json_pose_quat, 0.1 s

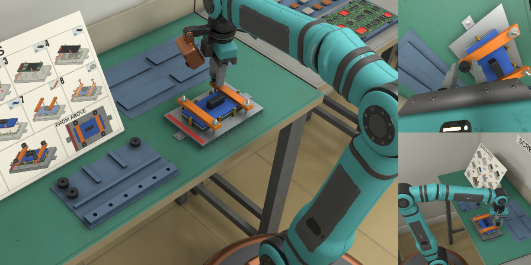R 467 -37 63, 0 0 -100, -96 26 0, 33. Camera -451 742 984, 57 -46 -68, -58 -81 6
{"arm": {"position": [0.467, -0.037, 0.063], "rotation": [0.000, -0.607, 0.795, -0.003], "gripper": 0.033}}

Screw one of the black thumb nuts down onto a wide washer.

{"arm": {"rotation": [0.001, -0.810, 0.586, -0.002]}}
